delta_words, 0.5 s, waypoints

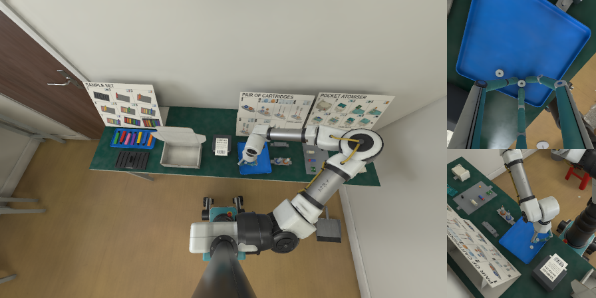R 139 924 263, 0 100 0, 0 0 -100, 20, tips 0 -15 200, 15 8 200, -15 8 200. Base. Camera 940, 0 93 36, 100 0 0

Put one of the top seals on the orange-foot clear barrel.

R right 2 up 8 close 20t500508499i492496498m508496498 B500501500
